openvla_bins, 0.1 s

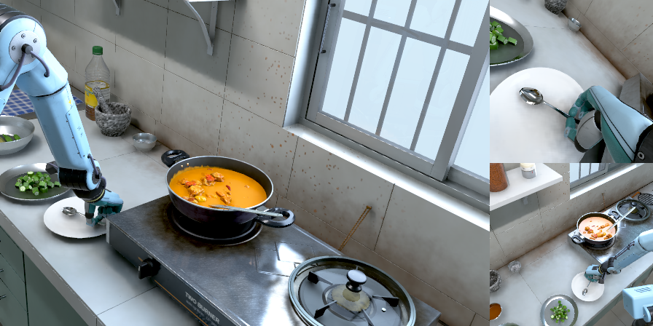R -389 160 1373, -22 87 44, 40 -34 85, 0, tips 17 36 107, 19 53 108, 7 44 67, -10 42 60, -22 41 54. Camera 827, 13 -88 -45

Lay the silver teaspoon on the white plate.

128 128 128 128 128 128 0 128 128 128 128 128 128 128 128 128 128 128 128 128 128 128
